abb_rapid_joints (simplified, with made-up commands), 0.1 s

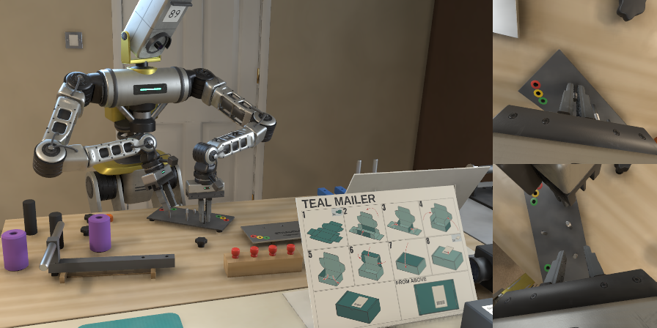R joints 53 33 -90 130 33 -81 57, 312 -25 56, 31 26 -91, 64 -77 0, 34. L joints 65 23 -89 96 67 -84 59, 403 51 31, 0 0 -100, -26 -97 0, 8. Torso joints 420. Base. Camera 1766 -696 670, -80 53 -28, 54 84 4
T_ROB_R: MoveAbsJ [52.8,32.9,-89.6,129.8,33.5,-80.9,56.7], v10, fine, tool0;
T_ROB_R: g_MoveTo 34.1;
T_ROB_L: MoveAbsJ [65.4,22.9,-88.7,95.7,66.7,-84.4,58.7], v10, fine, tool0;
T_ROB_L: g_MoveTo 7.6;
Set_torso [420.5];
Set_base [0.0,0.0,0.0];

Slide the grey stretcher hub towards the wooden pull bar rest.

T_ROB_R: MoveAbsJ [51.0,33.1,-90.9,127.8,30.8,-78.5,56.2], v150, fine, tool0;
T_ROB_L: MoveAbsJ [65.5,22.8,-88.9,95.7,66.6,-84.9,58.9], v20, fine, tool0;
T_ROB_L: g_MoveTo 0.0;
